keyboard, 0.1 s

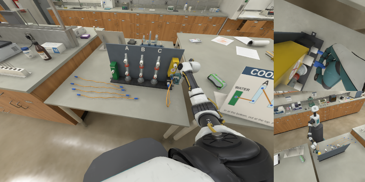R 302 551 606, -70 54 47, 57 82 -9, 3, tips 16 33 107, 18 58 107, 6 45 63, -10 43 55, -22 42 50. Base. Head -19 49. Camera 708, 0 77 64, 100 0 0

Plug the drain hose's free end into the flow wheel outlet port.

> x3 thumb 0 1 -1 index 0 -1 -1
